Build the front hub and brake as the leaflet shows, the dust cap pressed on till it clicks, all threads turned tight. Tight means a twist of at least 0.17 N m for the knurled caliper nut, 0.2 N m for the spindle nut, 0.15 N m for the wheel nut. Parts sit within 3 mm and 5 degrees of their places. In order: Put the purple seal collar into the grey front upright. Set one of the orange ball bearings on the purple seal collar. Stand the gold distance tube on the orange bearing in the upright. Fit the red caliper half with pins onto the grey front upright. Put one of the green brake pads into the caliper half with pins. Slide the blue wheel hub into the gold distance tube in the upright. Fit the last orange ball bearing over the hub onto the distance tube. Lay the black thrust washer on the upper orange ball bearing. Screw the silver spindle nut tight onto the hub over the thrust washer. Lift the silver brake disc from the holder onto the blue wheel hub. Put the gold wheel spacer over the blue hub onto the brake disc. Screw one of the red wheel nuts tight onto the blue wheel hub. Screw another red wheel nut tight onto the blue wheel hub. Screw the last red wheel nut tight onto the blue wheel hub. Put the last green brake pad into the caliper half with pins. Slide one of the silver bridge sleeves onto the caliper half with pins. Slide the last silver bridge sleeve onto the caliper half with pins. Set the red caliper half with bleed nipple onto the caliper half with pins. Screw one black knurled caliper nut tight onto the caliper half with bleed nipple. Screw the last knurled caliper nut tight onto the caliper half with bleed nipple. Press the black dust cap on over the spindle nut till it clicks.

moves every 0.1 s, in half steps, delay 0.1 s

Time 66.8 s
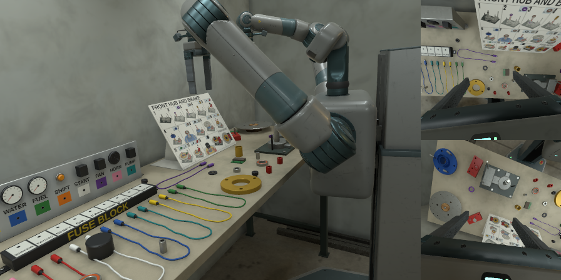C514 R543523606500600500460500408128e625479609 L489524529500600500540500592128e500474446

R501498496 L501498496
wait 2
R502498498e498496504 L502500498e496496501
Re499492506 Le494492501
Re501488508 Le492488499
Re501486510 L501500496e490486499
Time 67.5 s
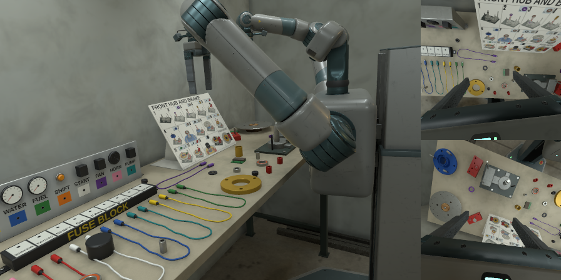C514 R543523606500600500460500408128e625479609 L489524529500600500540500592128e500474446

R501500496e501484510 Le488482497
Re500482512 Le488480497
Re500480512 Le488476498
Re500478514 Le486474498
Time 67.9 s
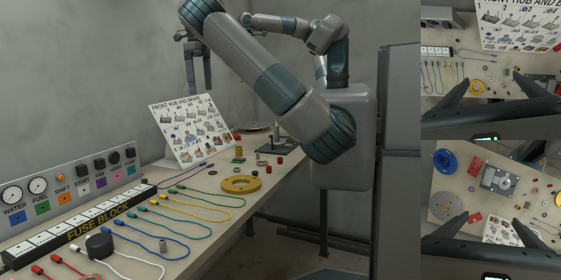C514 R543523606500600500460500408128e626476611 L489524529500600500540500592128e498470445

Re502474514 Le484472498
Re502472516 Le484470498
Re500470516 Le484468500
Re500470516 Le484466500
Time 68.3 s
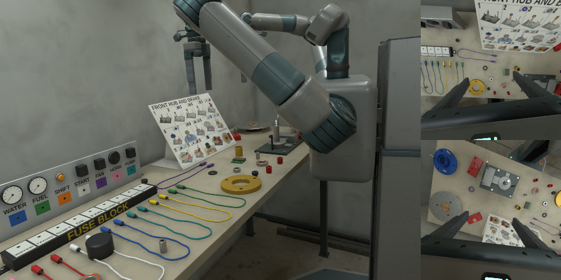C514 R543523606500600500460500408128e626471613 L489524529500600500540500592128e496465444

Re500470516 Le484466500
Re500470516 Le484466500
Re498470516 Le482468502
Re498468516 Le482468502
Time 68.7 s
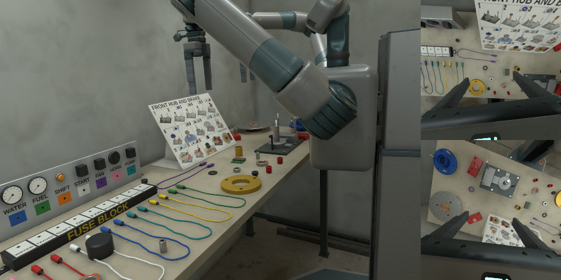C514 R543523606500600500460500408128e627466616 L489524529500600500540500592128e494458444

Re498468516 Le483468504
Re496468516 Le483468504
Re496468516 Le485468506
Re496468516 Le485468506
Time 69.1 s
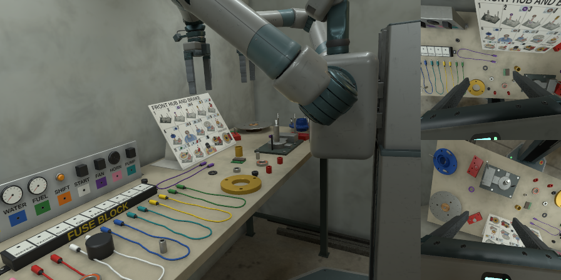C514 R543523606500600500460500408128e627460618 L489524529500600500540500592128e491452444

Re494468513 Le485468506
Re494468513 Le485468506
Re494468513 Le485470508
Re492468513 Le485470508
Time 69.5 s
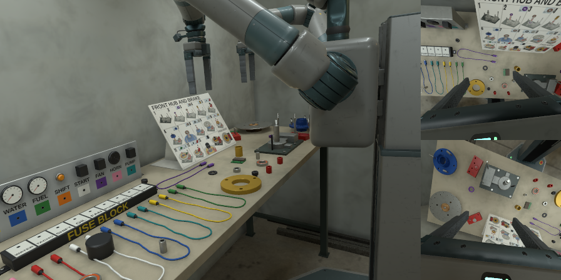C514 R543523606500600500460500408128e627454621 L489524529500600500540500592128e489446444

Re492468513 Le485470508
Re492468513 Le487470510
Re490468513 Le487470510
Re490468513 Le487470510
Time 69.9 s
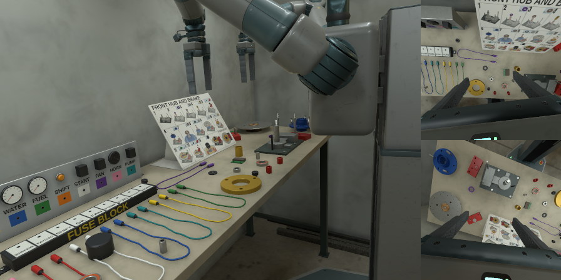C514 R543523606500600500460500408128e626449623 L489524529500600500540500592128e486440445

Re491472511 Le489474511
Re491476509 Le489478509
Re493482507 Le491484509
Re493484505 Le493488507
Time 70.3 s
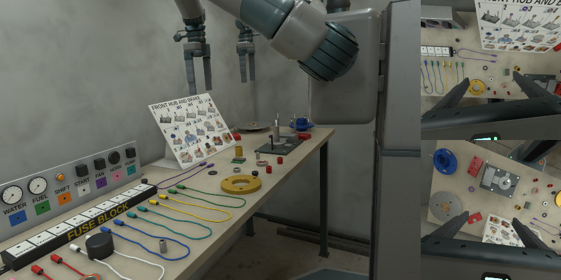C514 R543523606500600500460500408128e625443625 L489525529500600500540500592128e485435446

R502496498e493488505 L502496498e495490505
Re494490503 Le495494505
R501494496
R501496496
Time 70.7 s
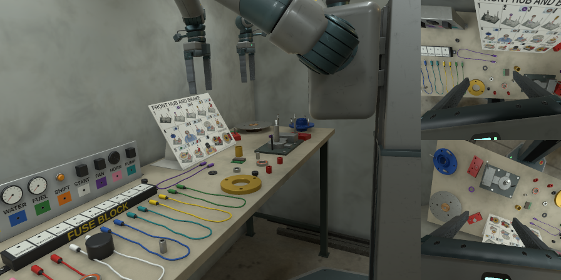C514 R543523606500600500460500408128e625441626 L489524529500600500540500592128e484432447

hold
L501496496
hold
hold
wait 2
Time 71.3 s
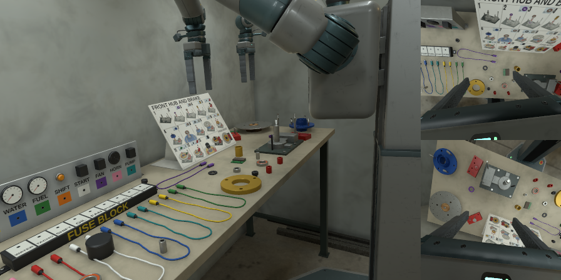C514 R543523606500600500460500408128e625440626 L489524529500600500540500592128e484432447

R502496498
R504496499
R506496501500502500500
R508494503502504500500
R511494507502504502500
R513494510502504502500e514500500
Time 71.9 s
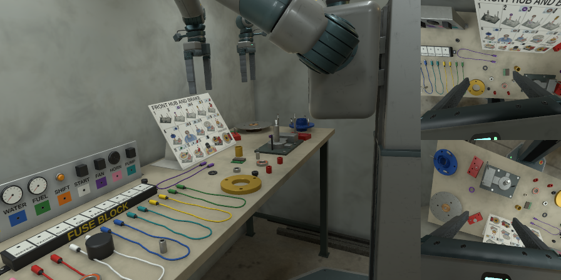C514 R544523607500600500459500409128e625441626 L489524529500600500540500592128e484432447

R515494510500506502500e518500498
R517492512500506502500e519498496
R519492512500508502500e522502499
R522490515502508502500e524504499
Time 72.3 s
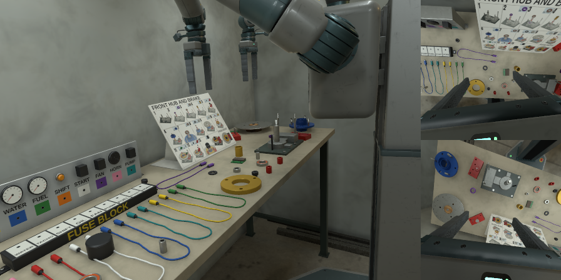C514 R546522609499600500456499410128e629441626 L489524529500600500540500592128e484432447

R524492517502508502500e527506497
R526492517500510502500e531508498
R528492518500510502500e533510498
R530492518500510502500e534512498
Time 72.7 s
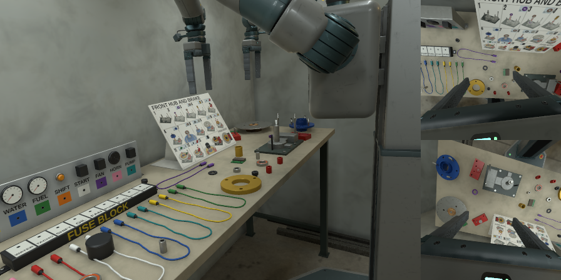C514 R550521612497600500451499413128e635443625 L489524529500600500540500592128e483432447

R530496518500510502500e536514499
R530498518499512504500e536518499
R530498518498512504500e538518499
R532498516498512504500e540522499
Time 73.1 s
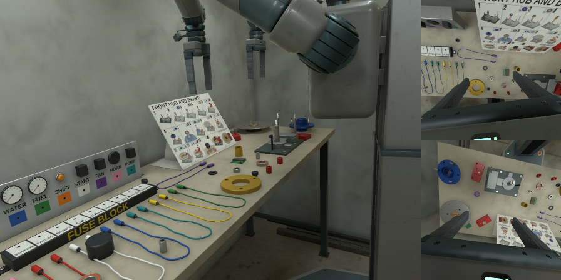C514 R555520616495600500446497416128e643446625 L489524529500600500540500592128e483432447

R532500514498512504500e538524499
R533504512498512504500e538528499
R531506510496512503500e536532501
R529506510496510503500e536532501
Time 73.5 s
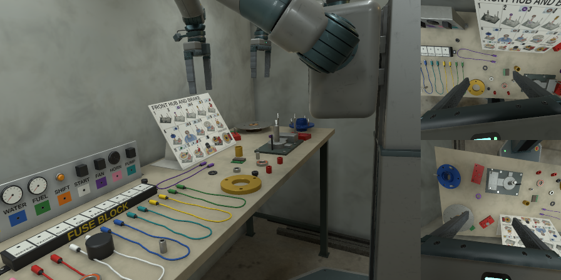C514 R560521619492600498440494420128e651451625 L489524529500600500540500592128e483432447

R527508507493510505500
R526512505493510505500
R524514501493508505500
R520514501494508503500e524542505
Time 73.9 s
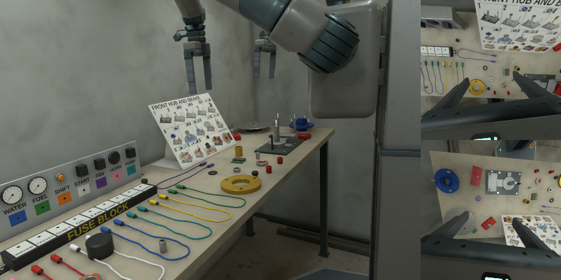C514 R564522621489599495436489424128e658458625 L489524529500600500540500592128e483432447

R517516496494506503500e519548508
R513518494492506503500e515552510
R509520491491504505500e513554510
R505518491491502505500e509556511
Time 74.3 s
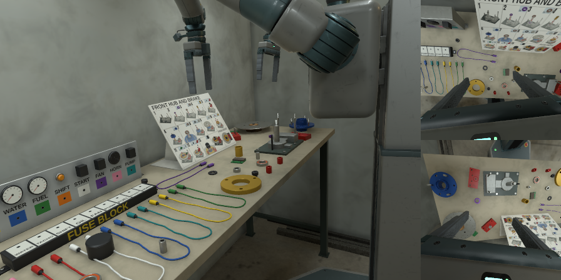C514 R568526621486598490432483428128e662466626 L489524529500600500540500592128e483432447

R502518488492502503500e502558514
R498518486494500503500e496558516
R492518483494500503500e490558517
R488516482494498503500e488554517
